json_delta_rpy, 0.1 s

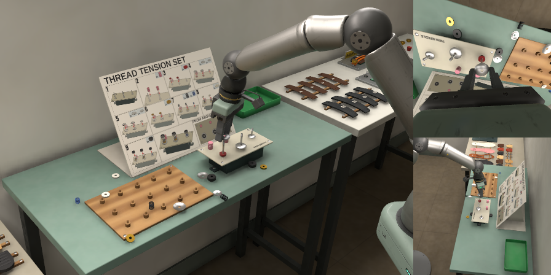R 508 -356 974, 10 -8 -99, 61 80 0, 32. Base. Camera 745 866 1685, -13 -85 -50, -99 13 4

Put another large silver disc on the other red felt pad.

{"arm": {"position": {"x": 0.0, "y": -0.1, "z": -3.1}, "grip": 0.26}}
